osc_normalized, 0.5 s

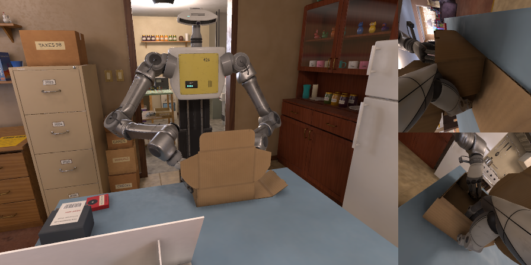R 602 -108 41, 13 9 -99, -1 100 9, 20, tips 16 35 133, 25 72 135, 7 72 135, -11 71 130. L 613 113 23, 78 4 -63, -4 100 2, 0, tips 16 -38 135, 24 -52 135, 7 -53 134, -12 -53 131. Base. Camera 1403 -227 542, -94 16 -31, 18 98 -2

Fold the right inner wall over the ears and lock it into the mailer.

[-0.015, -0.024, -0.030, -0.064, -0.012, -0.001, 0.99, 0.005, 0.041, -0.017, -0.005, -0.028, -0.011, -0.005, -0.024, -0.006, 0.000, -0.007, 0.001, -0.026, 0.018, -0.053, -0.001, -0.039, -0.012, 1.00, 0.015, -0.132, -0.080, -0.017, 0.073, -0.044, -0.005, 0.034, -0.021, 0.003, 0.013, -0.007, 0.000, 0.000, 0.000]
